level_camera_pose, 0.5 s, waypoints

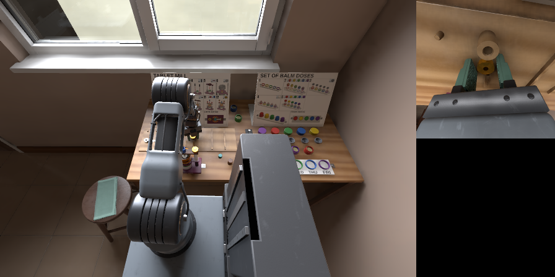R -85 793 585, 0 100 0, 95 0 30, 37. Base. Head -89 54. Camera 1547, 0 81 58, 100 0 0
R479698396500600500595500530037 B500500500 E500500

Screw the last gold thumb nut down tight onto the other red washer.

R479698396500600500595500530017
